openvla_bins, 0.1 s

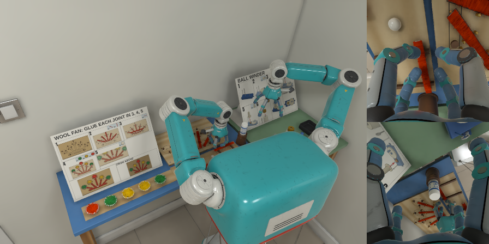R 415 -69 1344, -2 76 65, -70 45 -55, 126, tips 0 -73 123, 72 0 123, 0 72 123, -72 0 123. L 172 108 1396, -4 75 66, -92 -29 27, 32, tips 0 23 124, 22 0 123, 0 -23 123, -23 0 124. Base. Camera 1834, 2 -76 -65

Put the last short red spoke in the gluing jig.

128 128 128 128 128 128 255 128 128 128 128 128 128 128 128 128 128 128 128 133 130 129 127 123 121 65 128 128 128 128 128 128 128 128 128 128 128 128 128 128 128
